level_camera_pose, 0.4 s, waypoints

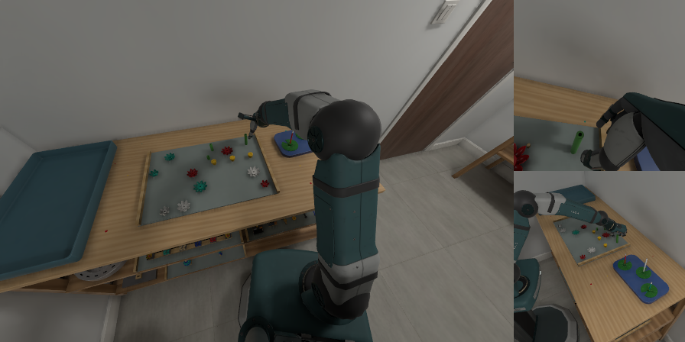R -28 530 633, -35 94 5, 15 0 99, 28, tips 15 17 124, 15 76 125, 6 43 74. Camera 615, 0 80 61, 100 0 0
R493633408465594505515500599028t500500500i500500500m500500500

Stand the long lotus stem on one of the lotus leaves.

R492636408465594505515500599016t500507500i500494500
